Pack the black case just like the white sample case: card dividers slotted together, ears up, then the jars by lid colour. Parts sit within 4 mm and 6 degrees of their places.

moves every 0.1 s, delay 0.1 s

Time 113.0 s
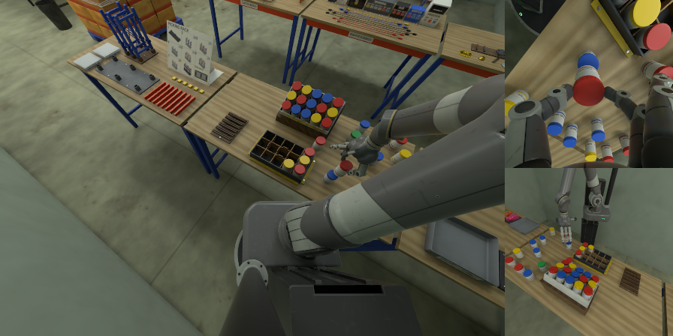C564 R604669341500600504478496598047t500463675i530606672m500533678r470601674e575527278

R452499526
R452499526501499500500
R453500525
R453501525r500498501
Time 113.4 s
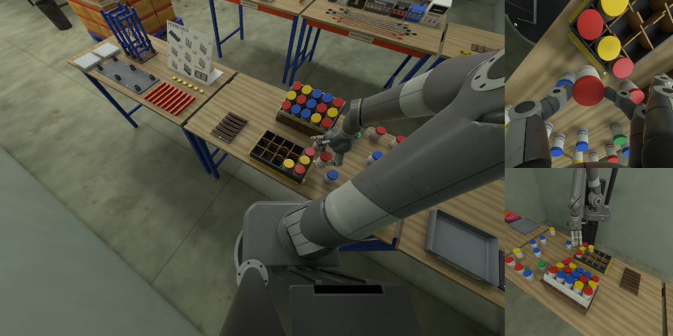C564 R582669353500600504478496597047t500463675i530607671m500533678r470597675e569526285

R454501525500500501500
R458501523
R465502519e499505517
R477502512
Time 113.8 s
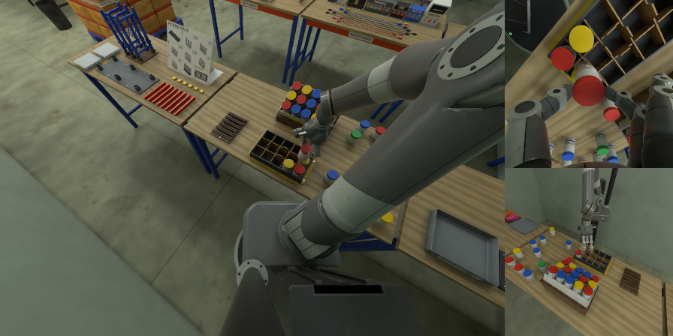C564 R562669364500600504478496597047t500463675i530607671m500533678r470596676e566527294

R487502507
R493502504
hold
R500501500
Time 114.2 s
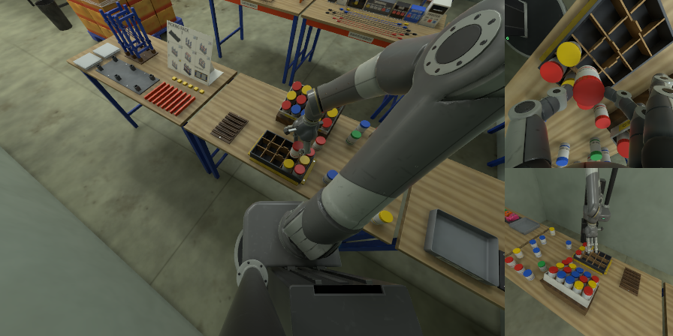C564 R554671368500600504478496597047t500463675i530607671m500533678r470596676e565529298

hold
hold
hold
R500503500
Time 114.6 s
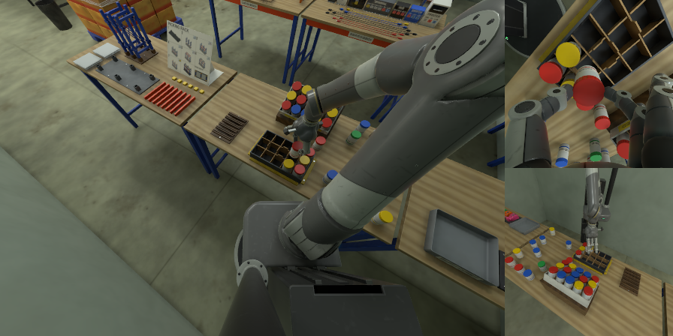C564 R554671368499600504478496597047t500463675i530607671m500533678r470596676e566529299

R500508500
R500511500
R499513500501500500500
R500514499
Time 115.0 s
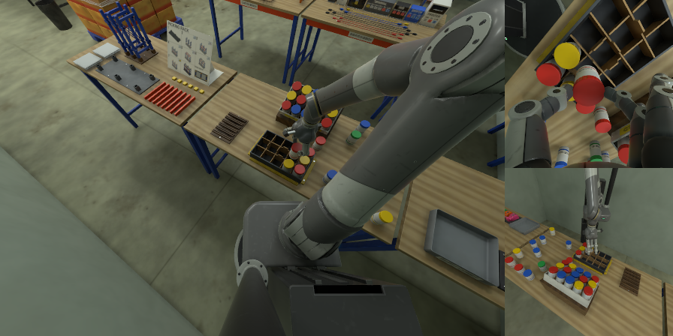C564 R554675368499600504478496597047t500463675i530607671m500533678r470596676e567531301

R500516499
R500517500
R500518500
R500520500
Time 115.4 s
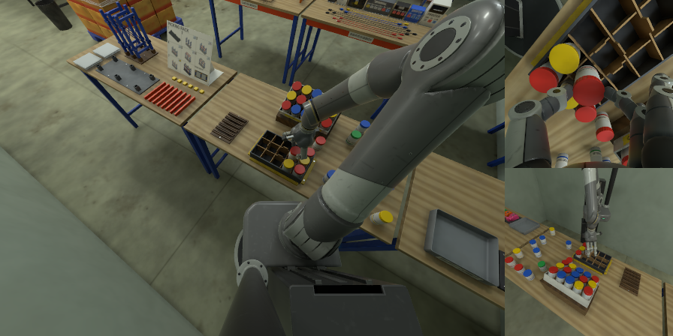C564 R554683368499600505478495597047t500463675i530607671m500533678r470596676e568534306

R500522500
R500517500
R500511500t500515497m500477494
R500505499t500505499i500501500m500492498
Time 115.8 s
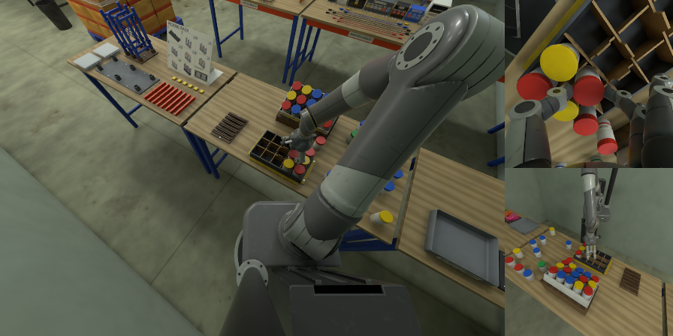C564 R554691368499600505478495597047t500463675i530607671m500533678r470596676e569538313

R500502500t500499500m500501500
Rt500498500m500502500
Rt500497500m500503500
R500500500t500496500i500499501m500504500
Rt500494500i500508494m500506500r500514492
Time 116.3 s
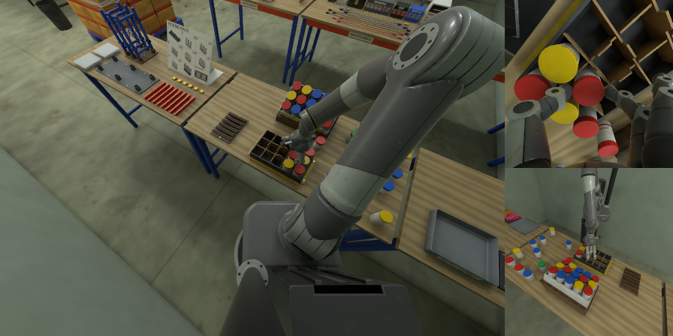C564 R554692368499600505478495597053t500460676i530607671m500536678r470596676e569539315

Ri500512491r500517490
R500499500t500497500i500512491r500516490
R500494500t500499500i500510492r500516489
R502487499i500506495r500513490
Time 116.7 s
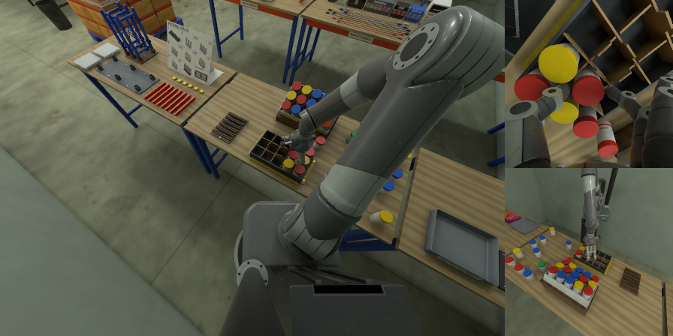C564 R554692368499600505478495597062t500456676i530616665m500541678r470613666e569539315

R512481492i500505496
R523480485r500503497
R534486479i500505496r500504496e516491470
R542493475499500501500i500505495e519495471
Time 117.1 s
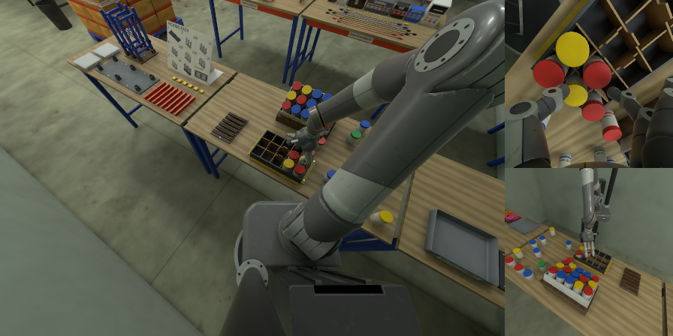C564 R562684363500600506478495597063t500456676i530621661m500542678r470621660e570534306

R545499473e517497474
R545501472i500504496r500505496e516499476
R544501472i500503497e516500478
R544502473i500503497r500503497
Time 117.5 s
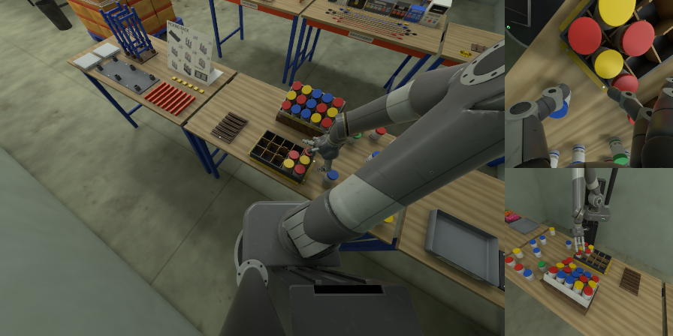C564 R582683351498600505477495597063t500456676i530621661m500542678r470623658e578532293

R541503475
R536504478i500503497
R524505485i500503497
R514505491i500503497
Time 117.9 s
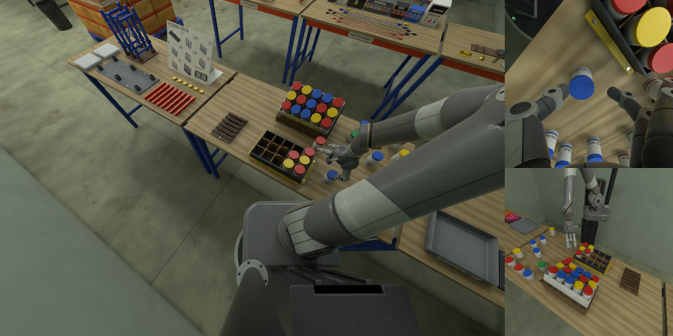C564 R599685341498600505478495597063t500456676i530619662m500542678r470625657e585533285

R506503496i500506494
hold
hold
hold
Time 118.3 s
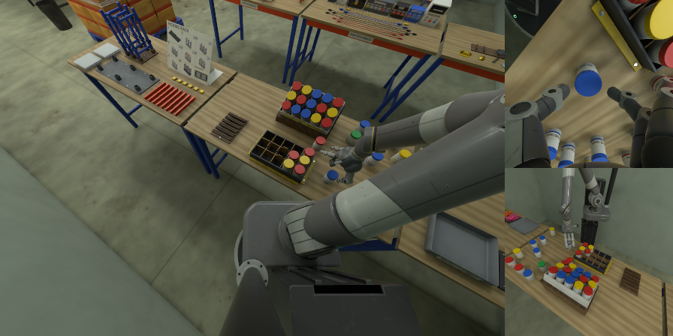C564 R601686339499600505478495597063t500456676i530618662m500542678r470625657e587534284

R500504501
R500509501499500500500
R500513501
R500515501t500504500m500496500
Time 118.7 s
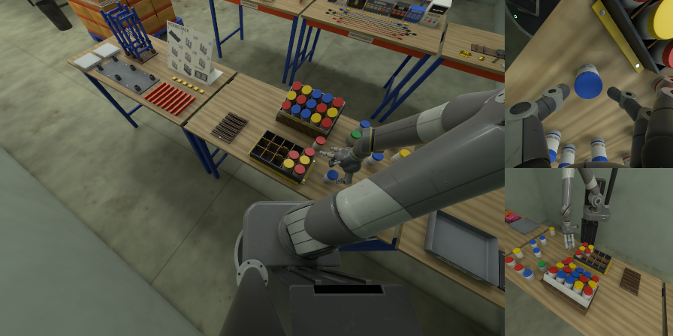C564 R601689339498600504478496597063t500456676i530619662m500542678r470625657e588535286

R500513500t500507500m500494500
R500509500t500505500i500505496m500492499r500498502
R500505500t500502500i500506495m500498500r500500501
R500502500m500496500
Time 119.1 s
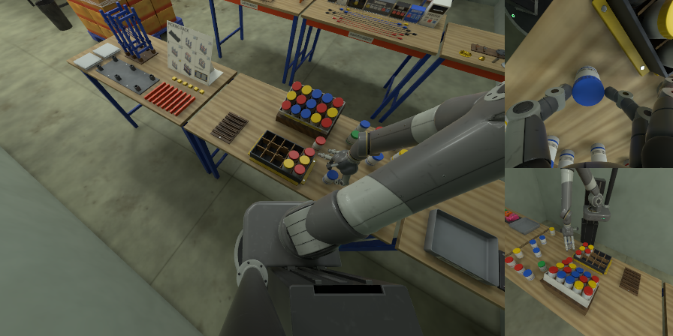C564 R601694340498600504478496597052t500460676i530620661m500536678r470624657e591538290

Rt500505499i500503498m500493499r500499501
Rt500512498i500497502m500482496r500496503
Rt500520495i500493506m500473491r500493506
Ri500492506m500473491r500491507
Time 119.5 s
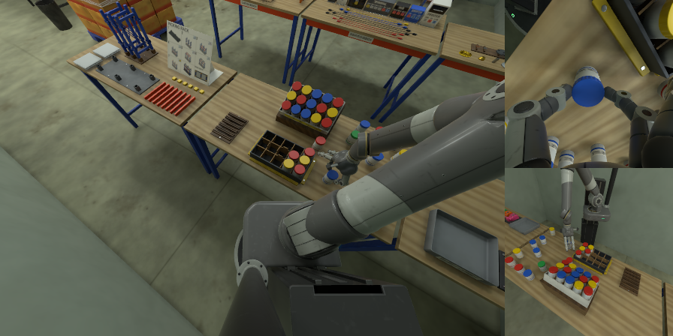C564 R601694340499600504478496597048t500462676i530622660m500533678r470620661e591539290

R500498500t500521495i500492506m500471491r500493505
R500493500t500520495i500492506r500494504
R499486501i500492505
R496473503i500492505m500470490r500501499
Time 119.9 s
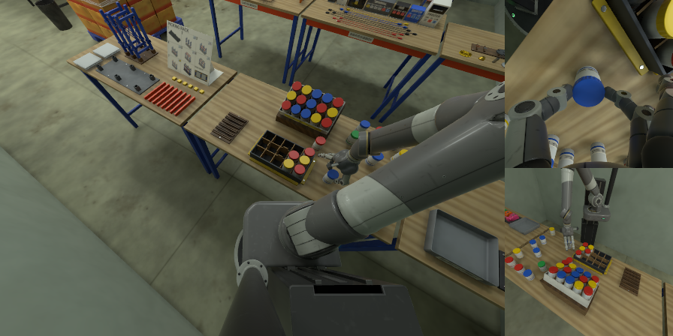C564 R601692339499600504478496597047t500463675i530612667m500533678r470606671e590538289

R493462508i500492505r500503498
R485459516i500492505
R478462524i500492504e476487493
R472472531e483493503
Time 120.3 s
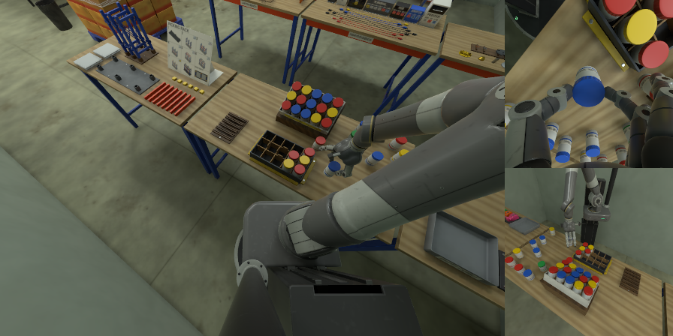C564 R596676345499600504478496597047t500463675i530602673m500533678r470605672e581531283

R468482535e489498513
R465491539i500496501r500503498e495503521
R464497539e499506525
R464499539e500508527
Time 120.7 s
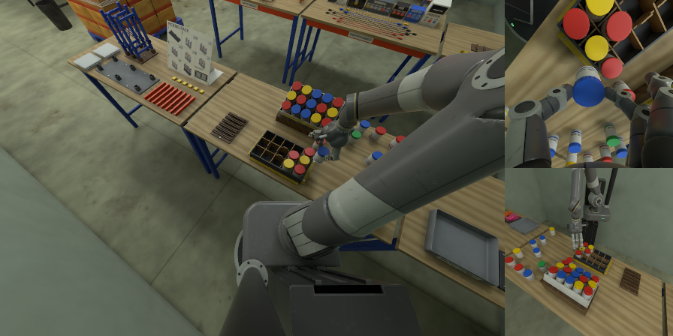C564 R581669361499600503478497597047t500463675i530596676m500533678r470605672e575529288

R465500538e499510528
R469502533e498510526
R475502527501500500500e498509521
R483502518
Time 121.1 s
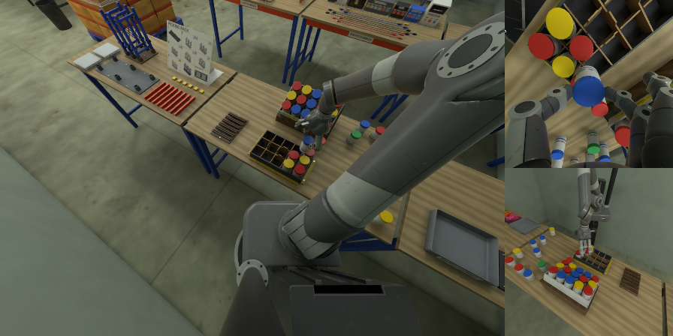C564 R567670376499600503478497597047t500463675i530594676m500533678r470605672e574533300

R490502510
R495501505
R498501503
hold
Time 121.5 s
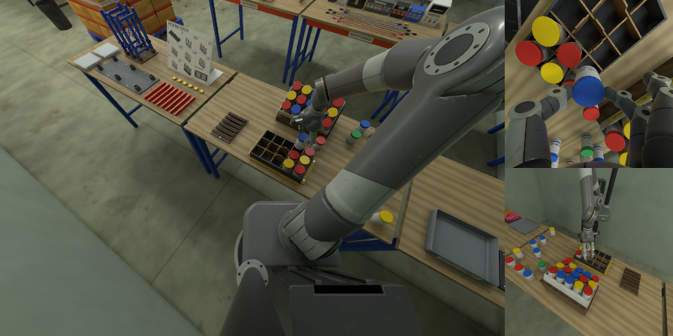C564 R563671381499600504478496597047t500463675i530594676m500533678r470605672e574535305

hold
hold
R500504499
R500509499
R500512499
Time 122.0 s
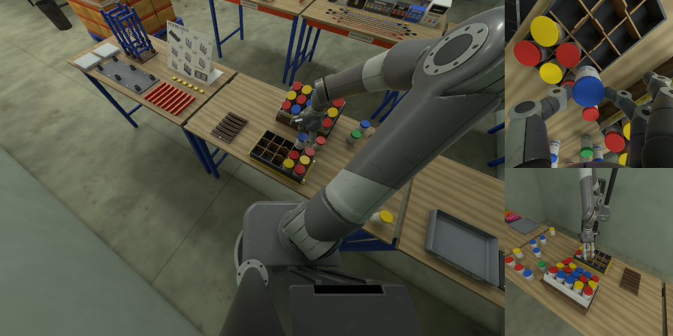C564 R563672381499600504478496597047t500463675i530594676m500533678r470605672e574536306

R500512499
R500514500
R500516500
R500517500
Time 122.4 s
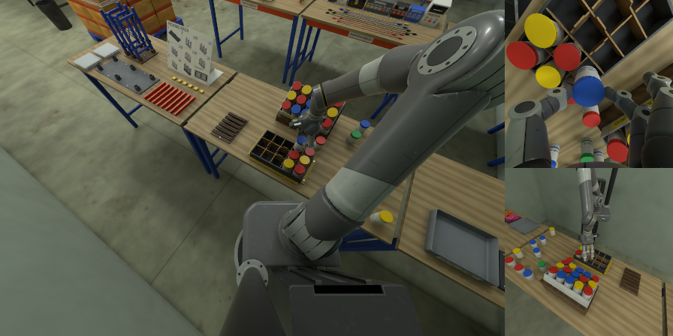C564 R563678381499600504478496597047t500463675i530594676m500533678r470605672e576538310

R500518499
R500521499
R500522500
R500517500
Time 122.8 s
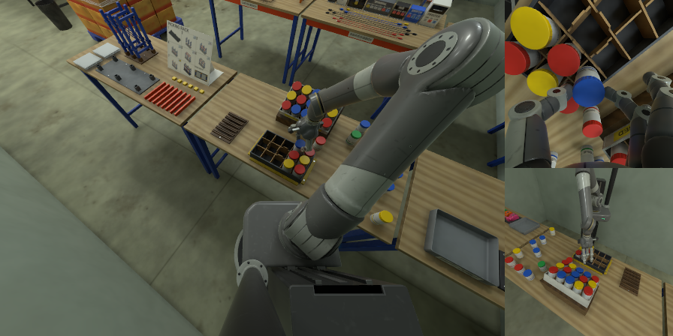C564 R563687381499600504478496597047t500463675i530594676m500533678r470605672e577543315

R500512500t500515496m500477493r500502499
R500506499t500505499m500492498r500501500
Rt500499500m500501500
R500500500t500498500m500502500
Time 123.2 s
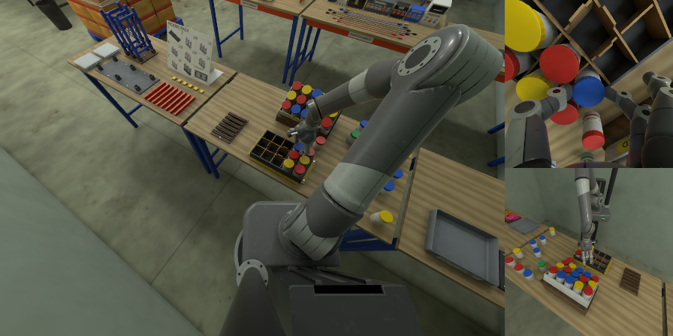C564 R563693381499600504478496597048t500463675i530594676m500534678r470606671e577546319

Rt500497500m500503500
Rt500496500m500503500
Rt500494500i500513493m500506500r500509494
Rt500496500i500517491r500514489
Ri500522488r500511492
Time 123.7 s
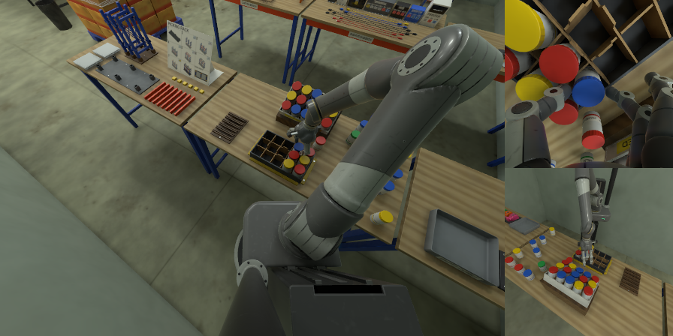C564 R563693381499600504478496597059t500457676i530600673m500540678r470609670e577546319

R500499500i500514491r500509493
R501494499i500512491r500508493
R504487497i500505496r500506495
R515479492i500509492r500504496
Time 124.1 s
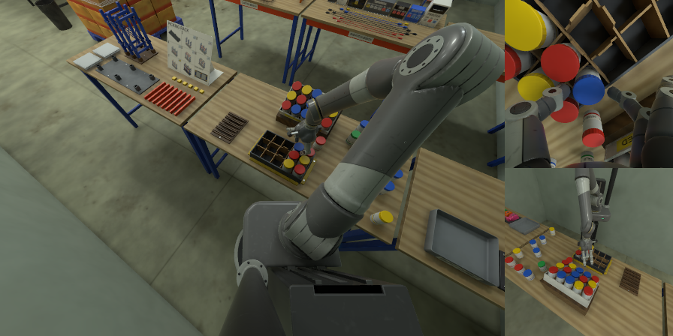C564 R563691380499600504478496597062t500456675i530618663m500542678r470621661e577545318

R527476485i500505496r500505496e512487471
R538481479e516489468
R545489476
R547495475i500501499r500501499
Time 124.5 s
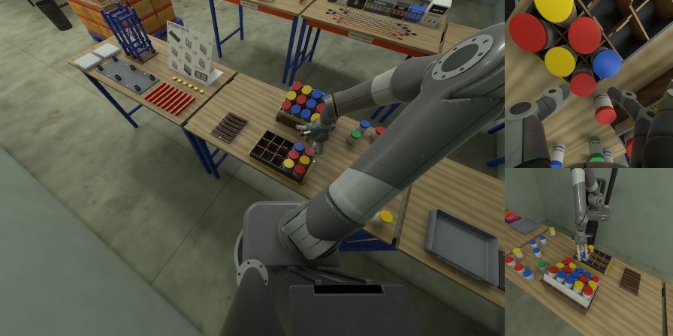C564 R577682373499600504478496597062t500456675i530624658m500542678r470624657e581540306

R547498475
R548499475
R548500474
R548500474
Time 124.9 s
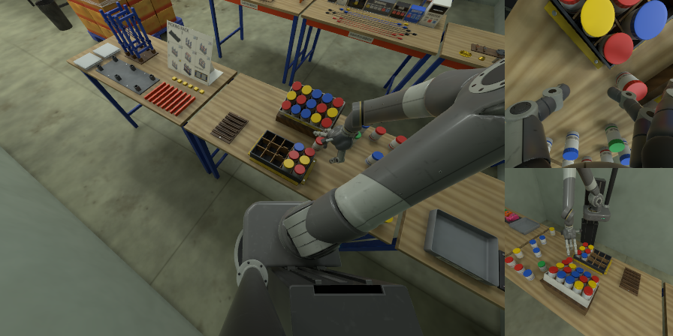C564 R598681362499600504478496597062t500456675i530623658m500542678r470625657e588538295

R547500475
R547500475e518506478
R547500474e518508477
R548500474e515508480
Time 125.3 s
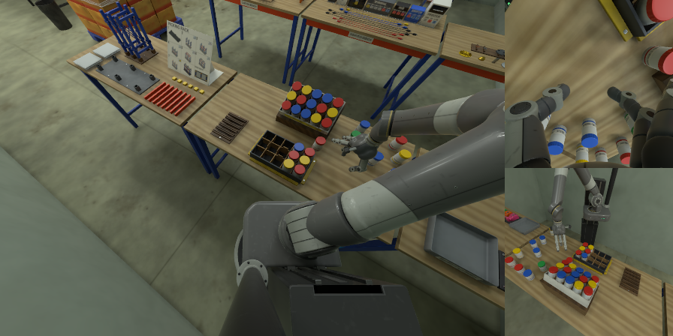C564 R619681350499600504478496597062t500456675i530623658m500542678r470625657e595540285

R548500475
R547501475
R547501474
R547501474
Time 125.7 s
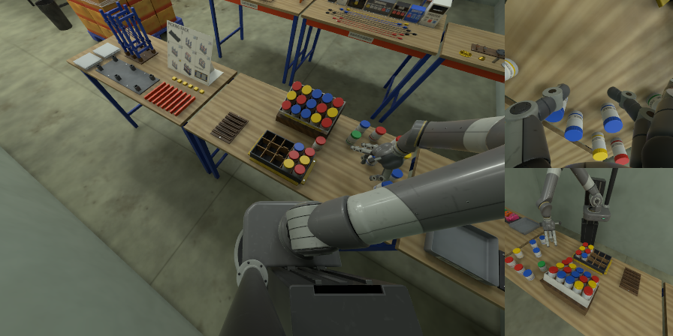C564 R641681339498600504478496597062t500456675i530623658m500542678r470625657e602544276

R547502475
R544505477
R538508479
R525510486
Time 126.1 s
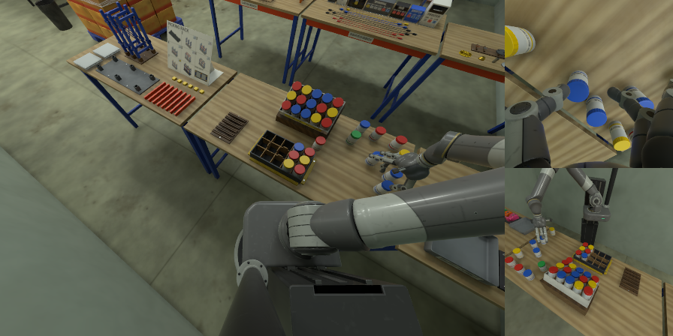C564 R661683328498600504478496597062t500456675i530623658m500542678r470625657e609550270

R513509493
R505505498
R501502500
hold
